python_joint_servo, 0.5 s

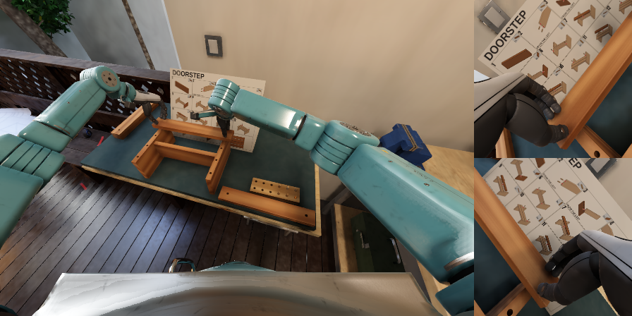R joints 75 0 -74 69 33 -82 65, 573 45 174, 0 0 -100, 100 1 0, 22, tips 15 28 124, 21 65 125, 4 65 125. L joints 70 36 -50 54 73 -64 -23, 645 318 174, 0 0 -100, -87 49 0, 22, tips 15 -28 124, 21 -65 125, 4 -65 126. Torso joints 407. Base. Head 0 52. Camera 114 0 582, 62 0 -78, 0 -100 0
right.servo_j([1.304, -0.003, -1.288, 1.213, 0.583, -1.426, 1.135])
right.gripper.move(0.022)
right.move_thumb(0.015, 0.028, 0.124)
right.move_index(0.021, 0.065, 0.125)
right.move_middle(0.004, 0.065, 0.125)
left.servo_j([1.214, 0.630, -0.866, 0.939, 1.277, -1.110, -0.402])
left.gripper.move(0.022)
left.move_thumb(0.015, -0.028, 0.124)
left.move_index(0.021, -0.065, 0.125)
left.move_middle(0.004, -0.065, 0.126)
torso.move(0.407)
base.move(0.000, 0.000, 0.000)
head.move(-0.002, 0.899)

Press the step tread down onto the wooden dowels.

right.servo_j([1.271, -0.016, -1.303, 1.166, 0.558, -1.378, 1.134])
right.gripper.move(0.023)
right.move_thumb(0.015, 0.028, 0.125)
right.move_index(0.022, 0.066, 0.125)
right.move_middle(0.004, 0.065, 0.126)
left.servo_j([1.189, 0.602, -0.862, 0.879, 1.279, -1.070, -0.448])
left.move_thumb(0.015, -0.028, 0.125)
head.move(0.000, 0.897)
